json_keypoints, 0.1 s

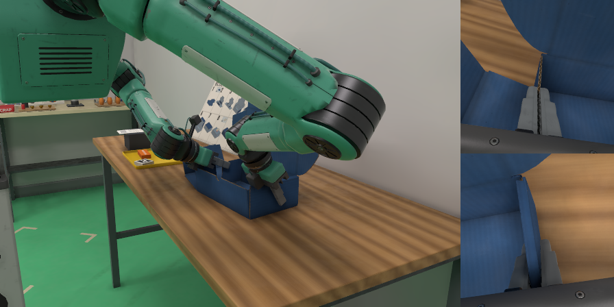R 524 -129 34, 52 2 -86, 3 -100 0, 9. L 518 116 68, 90 2 -44, 2 -100 0, 2. Base. Camera -100 -846 392, 54 81 -25, 83 -55 0
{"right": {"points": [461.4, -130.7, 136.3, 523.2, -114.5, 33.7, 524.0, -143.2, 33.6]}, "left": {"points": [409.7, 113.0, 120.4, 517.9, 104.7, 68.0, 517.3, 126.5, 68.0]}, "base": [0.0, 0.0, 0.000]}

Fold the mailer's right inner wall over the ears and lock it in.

{"right": {"points": [463.5, -128.7, 115.5, 522.6, -105.2, 11.4, 523.8, -149.1, 11.4]}, "left": {"points": [412.2, 113.5, 115.5, 519.3, 106.3, 60.9, 518.8, 126.2, 61.0]}}
